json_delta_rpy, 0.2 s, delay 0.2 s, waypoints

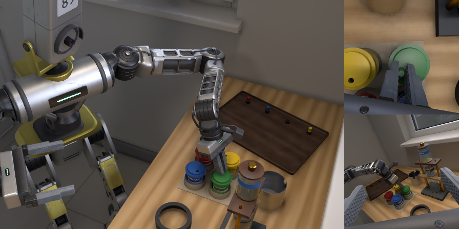R 434 -141 390, 23 97 -7, 96 -24 -14, 110. L 439 324 93, 34 9 -94, 25 -97 0, 10. Base. Camera 1036 -279 1025, -62 43 -65, 57 82 0

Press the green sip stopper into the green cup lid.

{"right": {"position": {"x": 0.0, "y": -0.1, "z": -1.3}}, "left": {"position": {"x": 0.0, "y": 0.0, "z": -4.0}, "rotation": {"roll": -0.4, "pitch": 0.2, "yaw": 0.0}, "grip": 0.24}}
